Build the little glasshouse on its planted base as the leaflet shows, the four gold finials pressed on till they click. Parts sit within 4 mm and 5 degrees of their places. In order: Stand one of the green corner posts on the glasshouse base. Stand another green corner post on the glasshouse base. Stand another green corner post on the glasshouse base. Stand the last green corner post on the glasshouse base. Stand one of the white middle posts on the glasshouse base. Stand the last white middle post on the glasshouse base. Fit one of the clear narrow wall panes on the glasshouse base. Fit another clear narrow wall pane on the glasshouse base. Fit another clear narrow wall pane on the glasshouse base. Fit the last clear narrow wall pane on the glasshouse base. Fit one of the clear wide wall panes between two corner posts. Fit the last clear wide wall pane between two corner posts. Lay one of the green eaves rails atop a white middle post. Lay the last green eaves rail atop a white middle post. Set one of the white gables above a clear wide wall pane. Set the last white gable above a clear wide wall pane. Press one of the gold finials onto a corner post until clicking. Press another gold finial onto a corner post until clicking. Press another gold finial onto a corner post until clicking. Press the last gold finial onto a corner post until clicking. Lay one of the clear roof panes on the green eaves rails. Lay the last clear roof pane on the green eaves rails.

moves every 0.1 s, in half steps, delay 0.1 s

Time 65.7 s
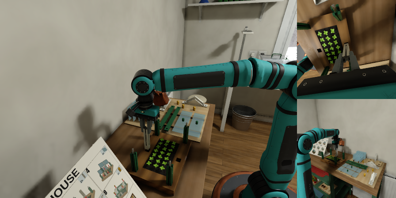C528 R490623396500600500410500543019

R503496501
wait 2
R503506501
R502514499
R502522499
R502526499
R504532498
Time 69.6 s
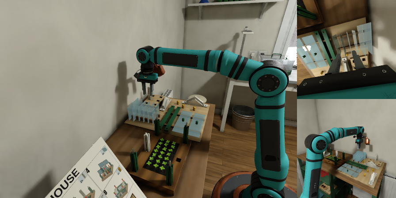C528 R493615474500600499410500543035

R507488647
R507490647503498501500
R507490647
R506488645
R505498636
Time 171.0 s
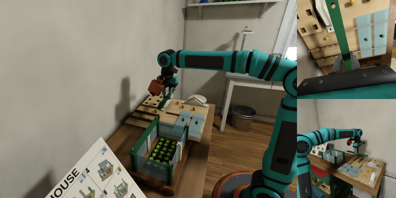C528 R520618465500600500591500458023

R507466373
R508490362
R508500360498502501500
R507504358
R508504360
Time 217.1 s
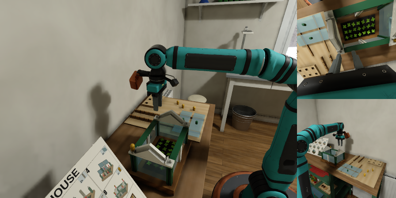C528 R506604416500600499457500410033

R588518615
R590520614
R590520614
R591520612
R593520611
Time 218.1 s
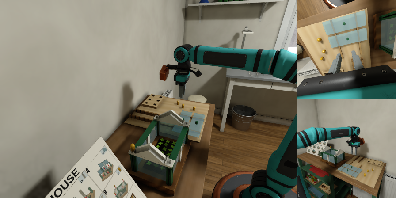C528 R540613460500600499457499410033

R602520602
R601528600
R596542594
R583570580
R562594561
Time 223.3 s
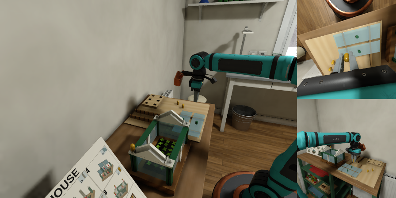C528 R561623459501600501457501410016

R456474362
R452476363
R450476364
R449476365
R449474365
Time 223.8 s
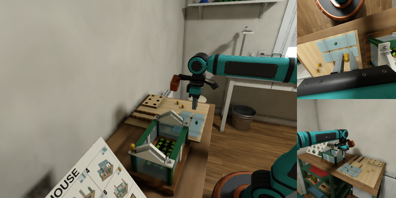C528 R551618431500600501457501410016

R446474364
R444474365
R440474367
R439474368
R437474368
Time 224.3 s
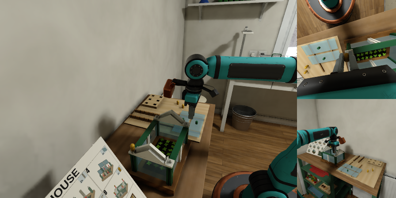C528 R540613404500600501457501410016

R435476369
R433476370
R432476373
R431476371
R430480372
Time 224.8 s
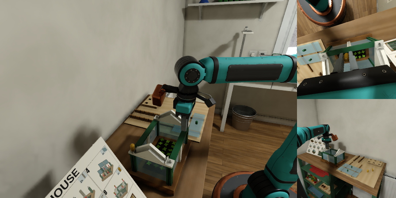C528 R527608378500600501457501410016

R429490376
R438522394
R452550419
R471562449
R488554475
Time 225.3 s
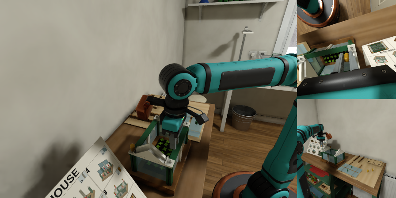C528 R514608355500600501457501410016

R497532493498500501500
hold
hold
hold
hold
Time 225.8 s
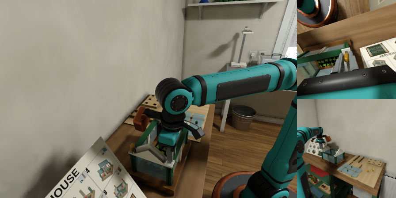C528 R512616352500600500457500410016

hold
hold
R504498503
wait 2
R502508504
R502516504
R502526504
R502528504502498499500
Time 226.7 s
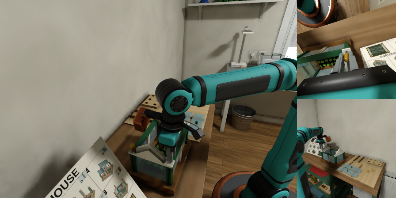C528 R512617352500600500457500410016

R504526503
R503522501
R503518501500500500500
R503516501
R503522501
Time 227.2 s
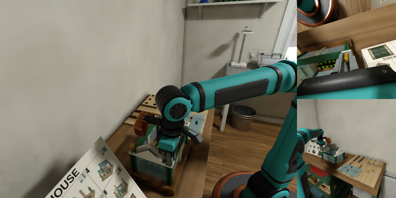C528 R512622353501600501458501409016

R501524502
R501524502
hold
hold
R502512499
R502502499
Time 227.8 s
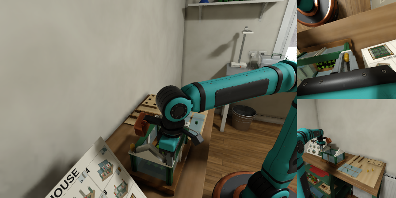C528 R512622353500600500458500409016

R502496499
R503492501
hold
hold
hold
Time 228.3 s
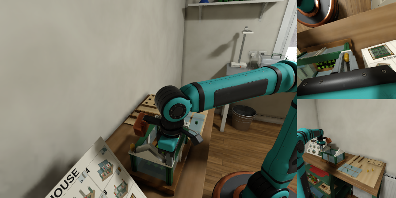C528 R512622353501600501458501409016

hold
R503498501
R503502501500500500514
hold
hold
hold
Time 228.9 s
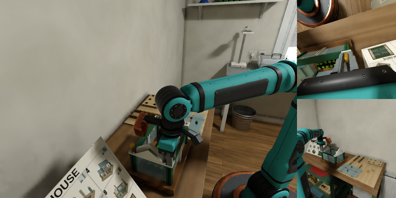C528 R512622353501600500458501409016

hold
hold
R503496501
R503486501
R503468501
R503438501
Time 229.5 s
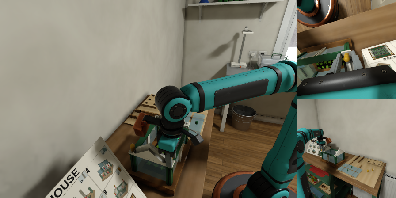C528 R512622353501600501458501409030

R503408501
R504382505
R508372516
R520388548
R535420581
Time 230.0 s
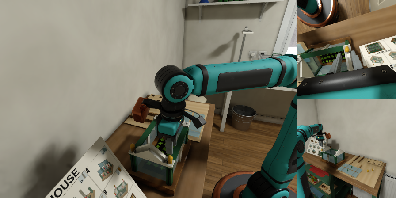C528 R512604353501600501458501409030

R549464610
R553500623
R554522629
R552534630
R553536632
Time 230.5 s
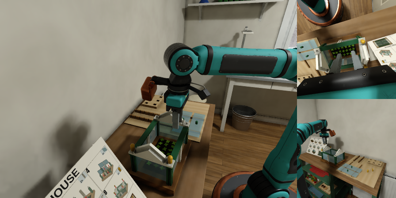C528 R520596373501600500457500410030

R550538631
R548536632
R546538633
R545536634
R543538635
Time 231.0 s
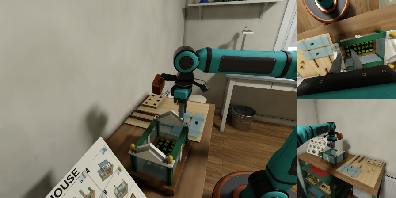C528 R530604400501600500457500409030

R543538635
R541538635
R539536636501502502500
R536536635
R533536637
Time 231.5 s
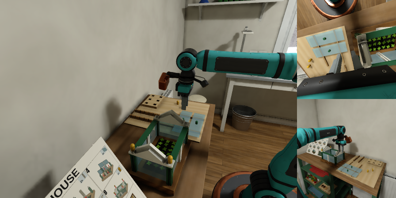C528 R537611424501600500457500410030

R532538637
R529538639
R529538639
R526538638
R525538639
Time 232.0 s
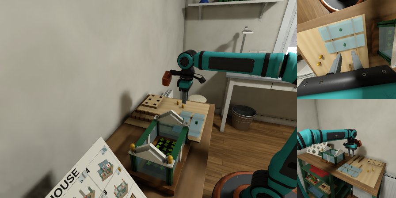C528 R544619455500600499457499410030

R522538638
R522538638
R520546634
R519556628
R513574605
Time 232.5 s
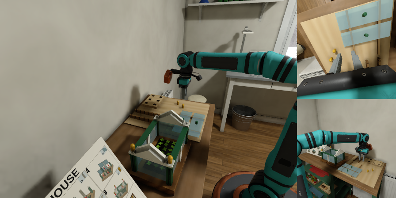C528 R548626480500600499457499410030

R510586575
R505578542
R503560521
R503532505
hold
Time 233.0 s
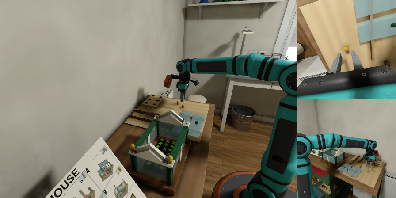C528 R550643498500600499457499410030

hold
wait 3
R498498496
hold
R500498496
R500498496
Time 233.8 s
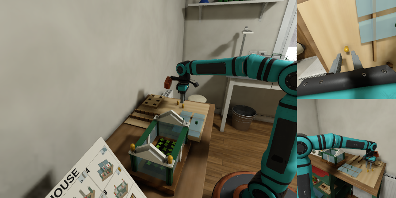C528 R550645498500600500457500410030

hold
hold
hold
R503510496
R503526496
R503546496
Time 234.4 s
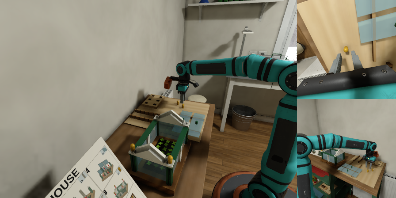C528 R550645498500600500457500410030

R501556497
R502550499
R501536497
R501518497
hold
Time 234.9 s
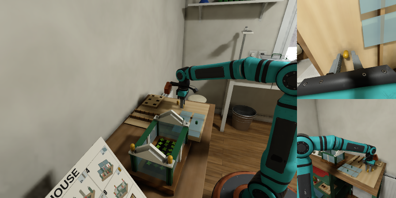C528 R550655498500600500457500410030

hold
R502498499500500500470
hold
hold
hold
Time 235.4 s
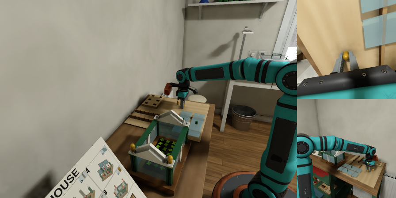C528 R550656498500600500457500410017

R501496497
R501484497
R499472494
R486456476
R473450453
R454442427
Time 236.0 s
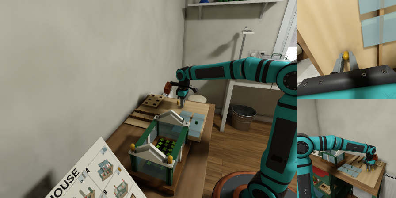C528 R550653497500600500457500410017

R442438406
R434436394
R431434389
R431436389
R431436389
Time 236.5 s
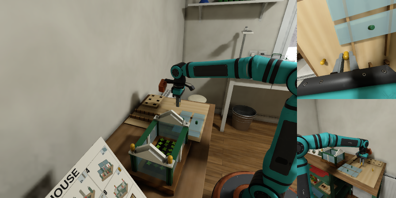C528 R539641480500600500457500410017

R431436389
R430434387
R430434387
R430436387
R431436389
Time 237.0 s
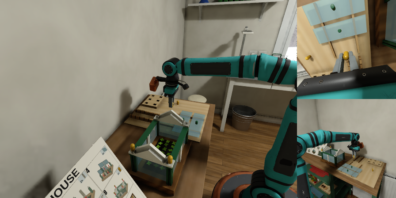C528 R524628457500600500457501410017

R431436389
R429436390
R432440391
R436458400
R447480412498498501500
